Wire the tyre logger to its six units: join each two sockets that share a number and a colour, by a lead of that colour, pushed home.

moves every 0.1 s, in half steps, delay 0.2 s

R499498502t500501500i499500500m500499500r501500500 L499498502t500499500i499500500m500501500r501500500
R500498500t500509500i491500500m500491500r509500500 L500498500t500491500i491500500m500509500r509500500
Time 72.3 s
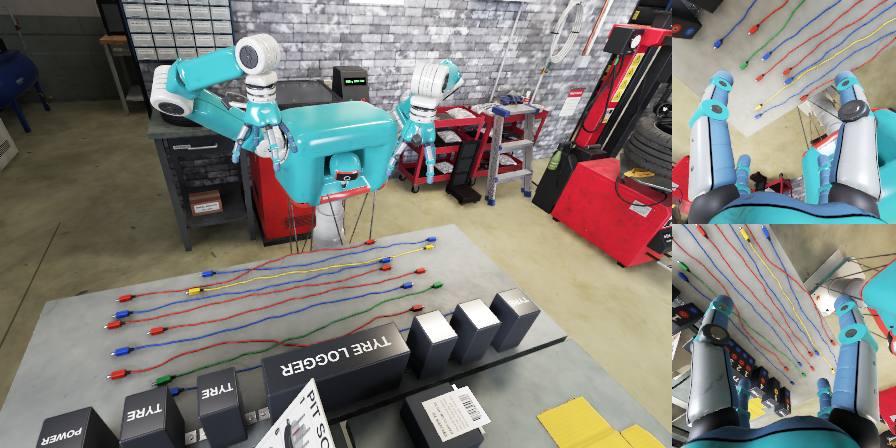C537 R463588433500600501588500548126t500427623i572500623m500572623r428500623e404564462 L555598446500600499412499452126t500573623i573500623m500427623r427500623e583560512

R501498496t500512500i488500500m500488500r512500500 L501498496t500488500i488500500m500512500r512500500
R504498495t500511500i489500500m500489500r511500500 L502498494t500489500i489500500m500511500r511500500
Rt500508499i490500499m500490499r510500499 Lt500492500i489500500m500511500r511500500
Rt500506500i490500500m500490500r510500500 Lt500494500i489500500m500511500r511500500
Rt500505500i489500500m500489500r511500500 Lt500495500i489500500m500511500r511500500
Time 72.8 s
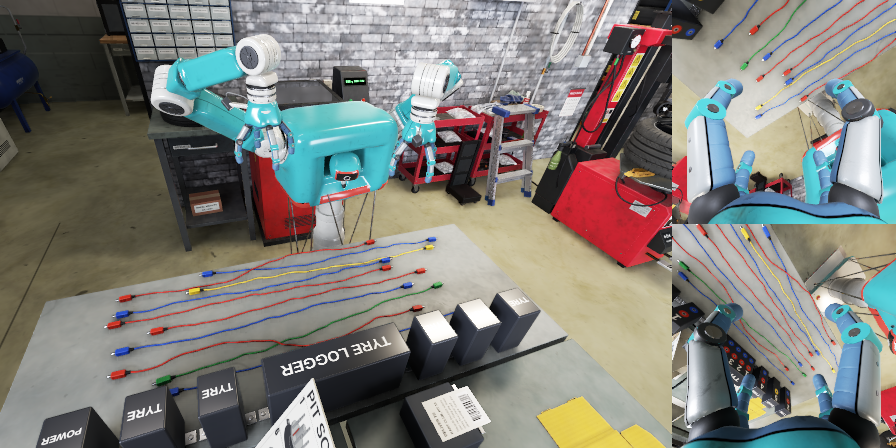C537 R464588432500600501588500548109t500439624i561500624m500561624r439500624e405563462 L555598445500600499412499452109t500561623i561500623m500439623r439500623e582560511

Rt500505500i488500500m500488500r512500500 L499496502t500495500i489500500m500511500r511500500
Rt500507500i489500500m500489500r511500500 Lt500494500i489500500m500511500r511500500
R497496501t500508500i489500500m500489500r511500500 L499496502t500492500i489500500m500511500r511500500
R497494503t500508500i488500500m500488500r512500500 L499494504t500491500i488500500m500512500r512500500
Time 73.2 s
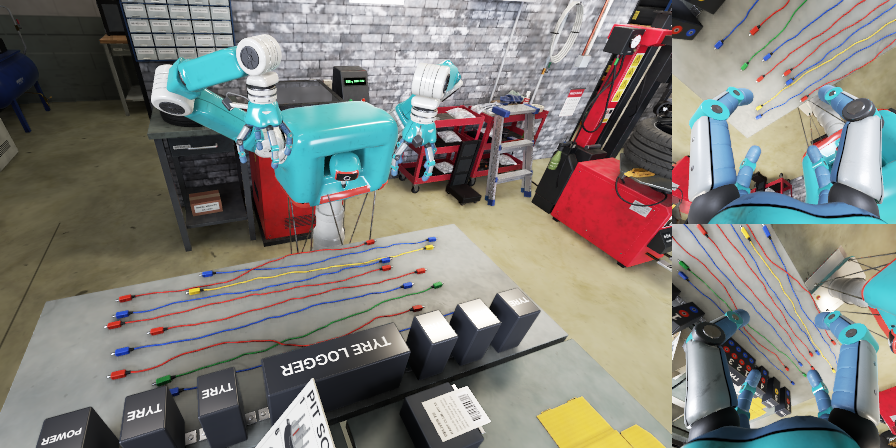C537 R464588432500600501588500548090t500446623i549500623m500549623r451500623e405563462 L555598445500600499412499452090t500554624i549500623m500451623r451500623e582560511

Rt500508500i488500500m500488500r512500500 Lt500491500i488500500m500512500r512500500
Rt500509500i488500500m500488500r512500500 Lt500492500i488500500m500512500r512500500
Rt500512500i489500500m500489500r511500500 Lt500488500i489500500m500511500r511500500
Rt500512500i494500500m500494500r506500500 Lt500488500i494500500m500506500r506500500
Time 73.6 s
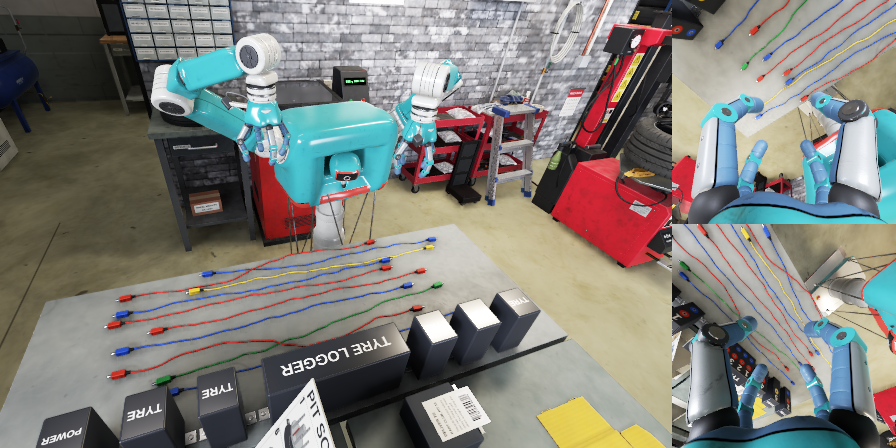C537 R464588432500600501588500548067t500455623i536500624m500536624r464500624e405563462 L555598445500600499412499452067t500544624i536500624m500464624r464500624e582560511

Rt500512500i496500500m500496500r504500500 Lt500487499i495500499m500505499r505500499
Rt500506498i490500497m500490497r510500497 Lt500494498i489500497m500511497r511500497 B500500498
Rt500501500i498500500m500498500r502500500 Lt500499500i498500500m500502500r502500500 B500500492
Rt500505498i493500497m500493497r507500497 Lt500495499i494500498m500506498r506500498 B500500483
